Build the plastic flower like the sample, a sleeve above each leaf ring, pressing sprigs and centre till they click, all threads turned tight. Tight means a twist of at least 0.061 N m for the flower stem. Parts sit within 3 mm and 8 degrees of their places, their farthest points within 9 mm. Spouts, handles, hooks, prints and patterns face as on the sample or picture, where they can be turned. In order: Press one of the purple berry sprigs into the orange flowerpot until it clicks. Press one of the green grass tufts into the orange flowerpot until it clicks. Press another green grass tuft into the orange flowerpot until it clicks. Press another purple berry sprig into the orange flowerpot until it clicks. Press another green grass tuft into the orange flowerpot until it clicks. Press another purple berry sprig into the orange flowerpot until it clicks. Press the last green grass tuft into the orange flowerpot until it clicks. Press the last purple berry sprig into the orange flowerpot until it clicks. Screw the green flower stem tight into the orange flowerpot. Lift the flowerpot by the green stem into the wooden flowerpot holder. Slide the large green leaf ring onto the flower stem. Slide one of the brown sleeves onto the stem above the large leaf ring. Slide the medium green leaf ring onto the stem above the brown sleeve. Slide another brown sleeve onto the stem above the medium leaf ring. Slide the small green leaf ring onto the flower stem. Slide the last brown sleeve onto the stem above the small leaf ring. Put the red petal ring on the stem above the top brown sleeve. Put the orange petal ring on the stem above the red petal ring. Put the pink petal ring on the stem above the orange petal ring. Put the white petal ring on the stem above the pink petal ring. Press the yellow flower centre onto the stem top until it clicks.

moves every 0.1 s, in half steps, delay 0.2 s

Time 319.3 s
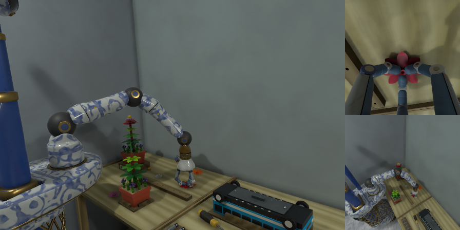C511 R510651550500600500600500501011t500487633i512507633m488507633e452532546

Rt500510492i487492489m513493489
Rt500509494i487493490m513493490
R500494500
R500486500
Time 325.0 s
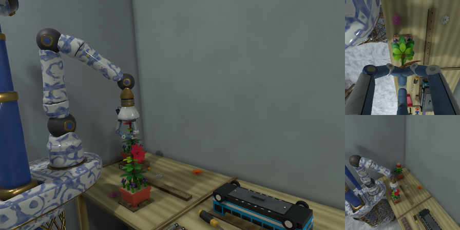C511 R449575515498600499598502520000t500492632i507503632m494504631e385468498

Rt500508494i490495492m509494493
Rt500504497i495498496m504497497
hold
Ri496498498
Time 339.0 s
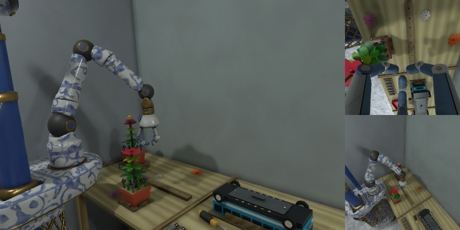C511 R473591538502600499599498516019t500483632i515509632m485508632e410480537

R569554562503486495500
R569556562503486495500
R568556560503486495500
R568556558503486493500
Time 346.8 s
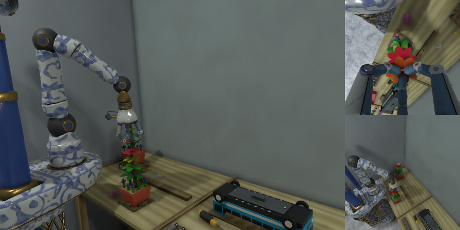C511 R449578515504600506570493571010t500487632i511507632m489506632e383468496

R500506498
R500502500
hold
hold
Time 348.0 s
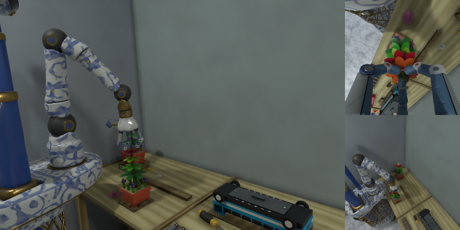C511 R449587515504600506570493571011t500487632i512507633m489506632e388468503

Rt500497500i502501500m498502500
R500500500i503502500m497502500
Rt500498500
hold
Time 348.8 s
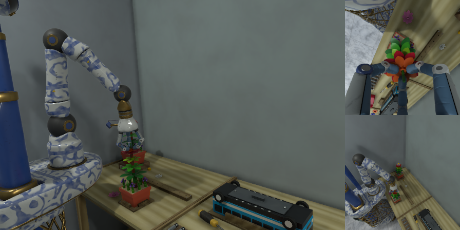C511 R449586515504600506569493572019t500483632i515509633m485509633e388468502

R500458500e474504458
R500462500
R500472500
R500484500
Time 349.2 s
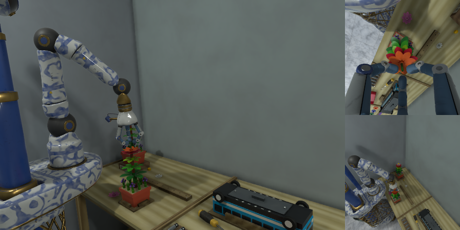C511 R449578515504600506570493571020t500482633i515509633m485509633e382468494

R500492500
hold
hold
hold
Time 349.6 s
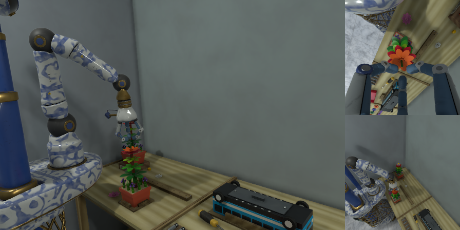C511 R449575515504600506570493571020t500482633i515509633m485509633e381468492

hold
B499500500
B497499500
R500500500 B495499500
B493498500
B492498500
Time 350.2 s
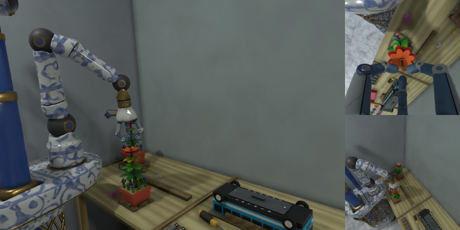C511 R449575514504600506570493571020t500482633i515509633m485509633e381468491

B492498500
B491498500
B490498500
B490497500
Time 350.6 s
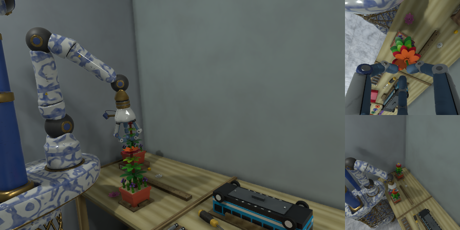C511 R447575511504600506570493571020t500482633i515509633m485509633e379468488

B490497500
B490498500
B491498500
B492498500
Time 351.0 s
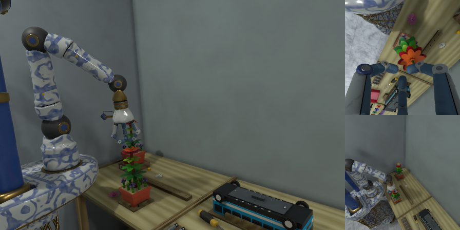C511 R446575506504600506570493571020t500482633i515509633m485509633e378468483

B493498500
B493498500
B495499500
B497499500
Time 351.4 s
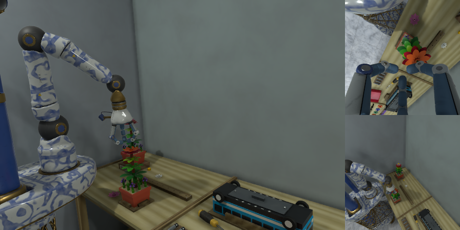C511 R445575503504600506570493571020t500482633i515509633m485509633e377468480

hold
hold
hold
hold
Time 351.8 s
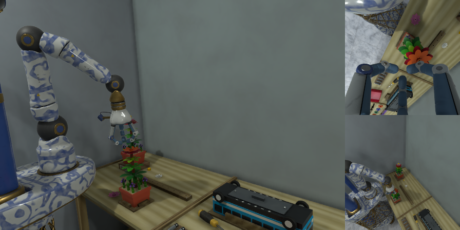C511 R445575502504600506570493571020t500482633i515509633m485509633e377468480

hold
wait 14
R494498509t500501500i499499500m501499500
R486496521
R475496539500502500500
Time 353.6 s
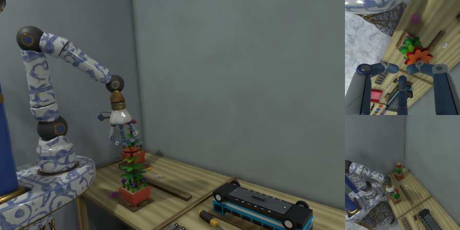C511 R444575503504600506570493571020t500482633i515509633m485509633e377468479

R466496555500506500500
R458498569500516502500
R454502578501526504500
R457508575499532504500
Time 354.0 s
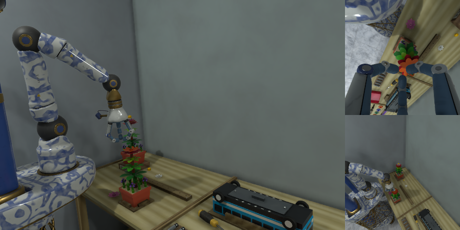C511 R438574514504600505574493567018t500483633i514508633m485508633e374469478

R464512568499536504500
R469518561501536504500
R472522556501536504500
R475526552499536504500
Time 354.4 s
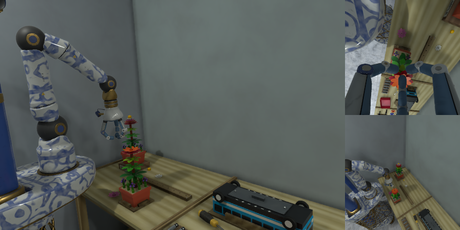C511 R429577528503600503588496547018t500483633i514508633m485508632e376468483

R479534549499538504500
R480544544501538504500
R481556540500536502500
R486572531500532502500
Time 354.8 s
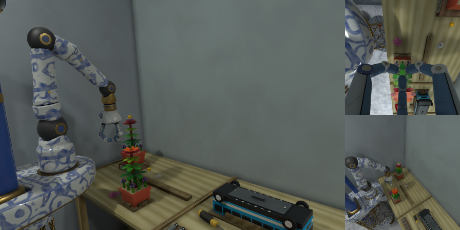C511 R424586540501600501598499519018t500483633i514508633m485508632e382468494

R490588524498528502500
R494598513500518502500
R499602504502508500500
R501602496
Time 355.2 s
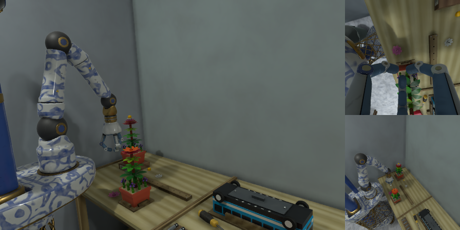C511 R422605544499600499600501501018t500483633i514508633m485508632e391471513

R500602492500500500500
R499604486
R496598480
R491588471
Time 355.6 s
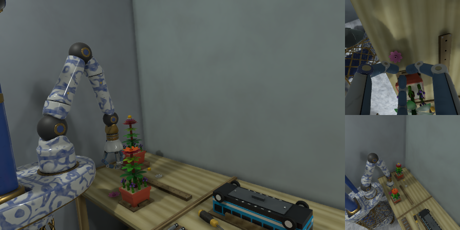C511 R422624543499600499600501501018t500483633i514508633m485508632e407483530

R485574464
R484552468
R487534474
R493520485
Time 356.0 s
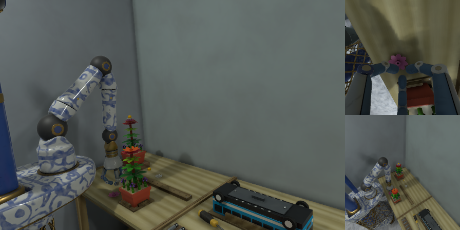C511 R419640537499600500600501501018t500483633i514508633m485508632e423496536

R497510494
hold
hold
hold
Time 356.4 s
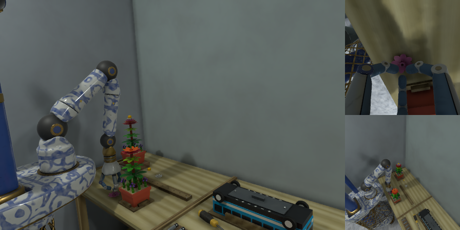C511 R418643535499600500600501501018t500483633i514508633m485508632e426500536

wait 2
R500512498
R500524498
R500530498
R500530500
R500522500
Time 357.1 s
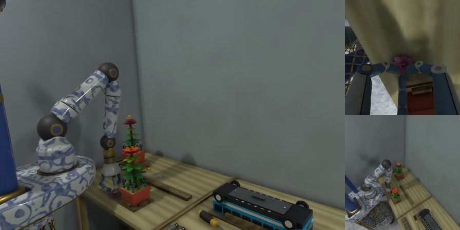C511 R418647535499600500600501501018t500483633i514508633m485508632e429504538

R500512500t500503500i498499500m502499500
R500506500t500505500i496498500m504498500
R500504500t500505500i496498500m504498500
Rt500502500i499500500m504498500
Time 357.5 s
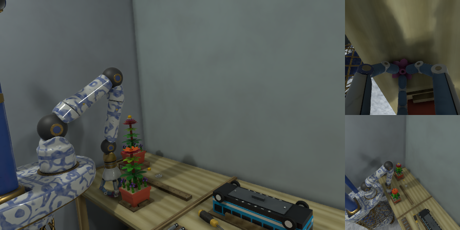C511 R418651534499600500600501501016t500484633i514508633m486508632e431508539

Rt500501499i497498498m503498498
Rt500505496i492495494m507495494
Rt500509493i487492490m512493490
R500500500t500510493i487492490
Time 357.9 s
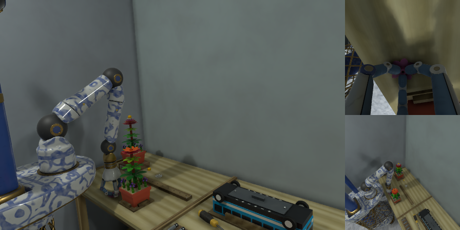C511 R418651534499600500600501501011t500486633i512507632m489506632e431508539

R500492500
R502482502
R506462511
R510444519
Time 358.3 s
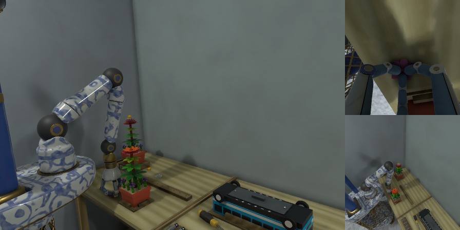C511 R418650535499600500600501501009t500487632i511507632m490506631e430506538

R513426528
R518414531
R513406528502500500500
R510400521
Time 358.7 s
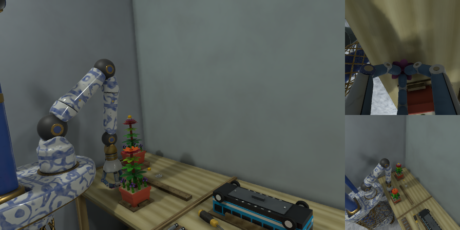C511 R420637539499600500600501501009t500487632i511507632m490506631e417490534

R507396513500496500500
R503396507498492500500
R503394504498488500500
R504396499500484500500
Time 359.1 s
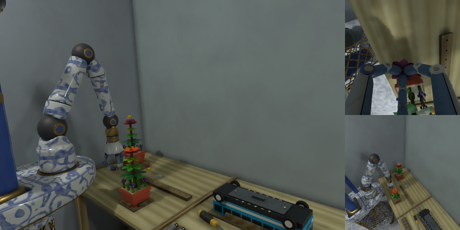C511 R422615543500600501600500503009t500487632i511507632m490506631e398476521

R509398496500480500500
R513396492498478500500i487491490m510494493
R519402482498478500500
R527410472498478500500
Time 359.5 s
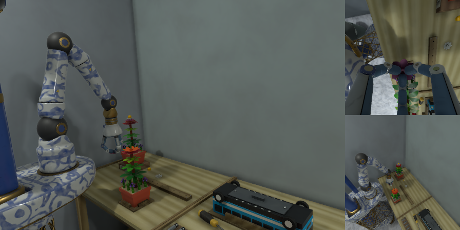C511 R424593543500600501599500516009t500487632i511507632m490506631e385468501

R543424457498480500500
R554440443498482500500
R562464431498486500500
R566482427498490500500
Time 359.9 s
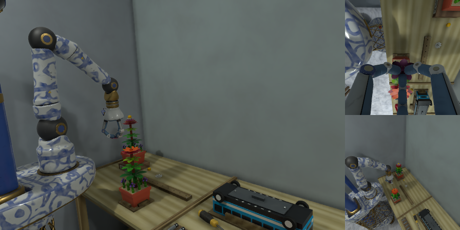C511 R430575535500600501595500530009t500487632i511507632m490506631e379468489

R566498427
R559510434
R544516451498500498500
R529518468i488490489m509494493
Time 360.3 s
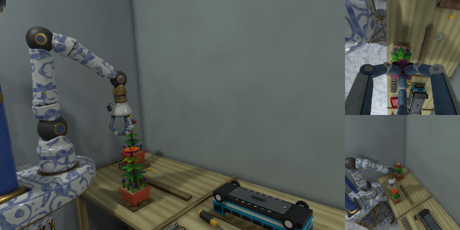C511 R443572521499600501593501536009t500487632i511507632m490506631e382468490

R515514483
R507508493
R502504498
hold
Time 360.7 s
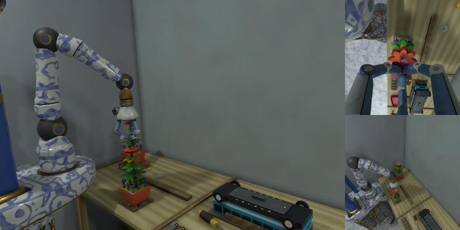C511 R449575515499600501593500536009t500487632i512506632m490506631e385468493

hold
hold
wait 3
R500506502
R500512502
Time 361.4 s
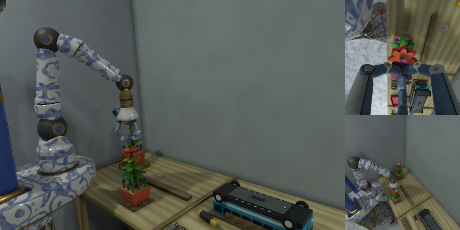C511 R449576515500600500593500536009t500487632i512506632m490506631e385468493

R500514502
R500512502
R500510500
R500510500
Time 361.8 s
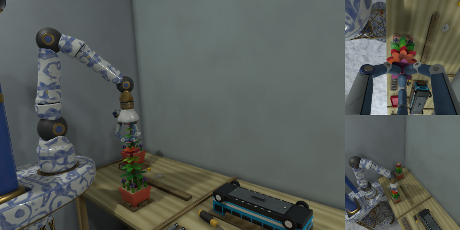C511 R449578515500600500593500536009t500487632i512506632m490506631e386468495

hold
hold
hold
R498508500498500500500t500508494i490491491m505496497
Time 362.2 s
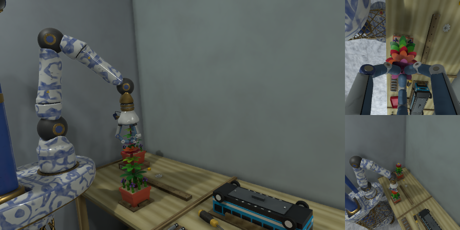C511 R449580515500600500593500536009t500487632i512506632m490506631e387468495

R498516500t500506496i493494494m503497498
R500522500t500502498i498498498m501499499
R500522500t500499500i501500500m499500500
R500518500t500498500i501501500m499501500
R500510500t500498500i502501500m498501500
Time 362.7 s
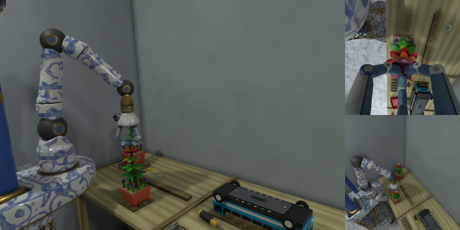C511 R449583515499600499593501536009t500487632i512507632m490506632e389469498

R500504500t500497500i502501500m498501500
Rt500497500i503502500m497502500
hold
hold
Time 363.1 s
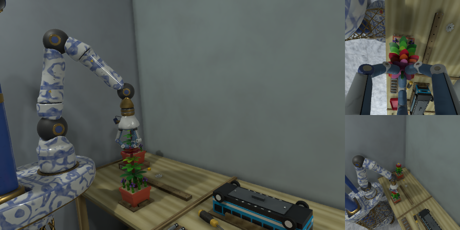C511 R449585515499600499593501536014t500484632i514508632m488507631e390469499

R500490500t500501500i500499500m501500500
R500478500t500501500i499500500m501500500
R498466500m500500501
R501462506m499500501
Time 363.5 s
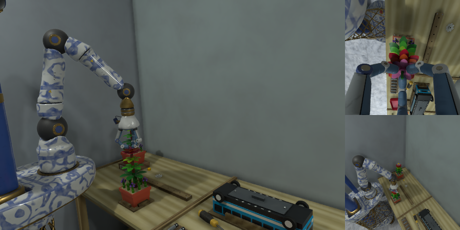C511 R449583515499600499593501536017t500483632i515508632m487508631e389469498

R509474527
R518494552
R526514572500500500500m499501500
R530528582
